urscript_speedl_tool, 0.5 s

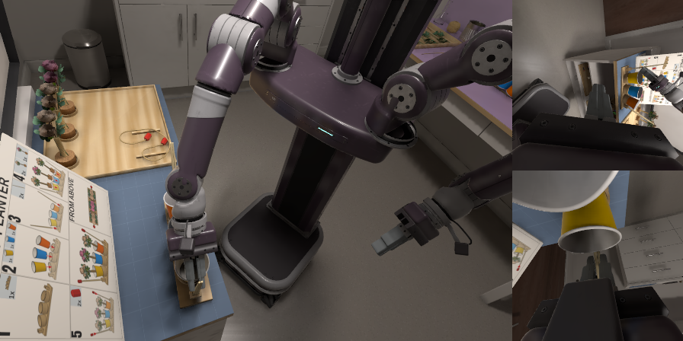R -29 645 236, 17 81 -56, 95 1 30, 11. L 377 582 314, -65 70 -29, -74 -67 4, 0. Base. Camera 762, 11 75 66, 99 -15 0

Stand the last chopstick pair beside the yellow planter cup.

speedl(in_tool([0.001, 0.000, 0.001, -0.01, 0.00, -0.01]), a=5) # right
rq_move(185) # right
speedl(in_tool([0.000, 0.000, 0.000, 0.00, 0.00, 0.00]), a=5) # left
rq_move(255) # left
set_base([0.000, 0.000, 0.000])
